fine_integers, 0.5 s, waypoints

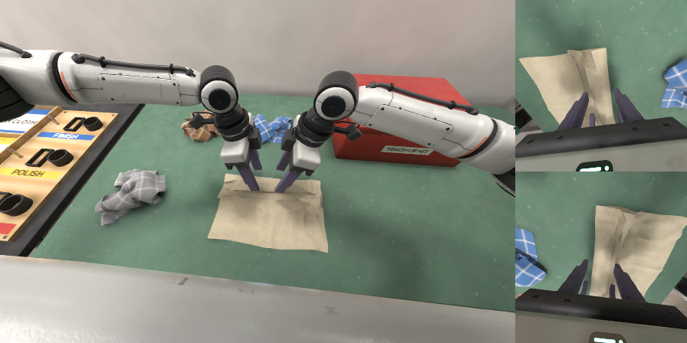R 427 -29 850, 1 24 -97, -100 1 -1, 62. L 424 41 849, -1 -24 -97, 100 -2 0, 62. Base. Head 6 54. Camera 142 7 1269, 58 6 -81, 10 -99 0
42663,-2887,85009,-20749,20997,2513,6239,42403,4096,84878,21114,20798,-2603,6151,0,0,0,1008,9494

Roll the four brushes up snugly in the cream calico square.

42650,-2838,83886,-20745,20996,2507,6239,42429,4084,83778,21109,20795,-2595,6151,1,-6,-2,1012,9488
